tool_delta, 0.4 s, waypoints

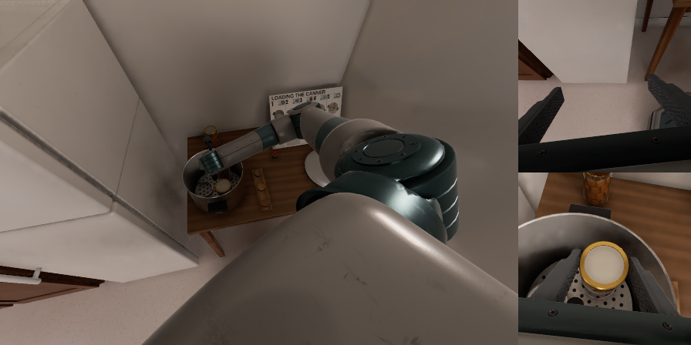R -185 713 551, -11 77 63, 98 -1 19, 72. L -450 715 -147, -24 75 62, 94 0 35, 128. Base. Head -44 56. Camera 1635, 0 83 56, 100 0 0

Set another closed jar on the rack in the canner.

R481500521500500500490 L500500500500500500500 B500500500
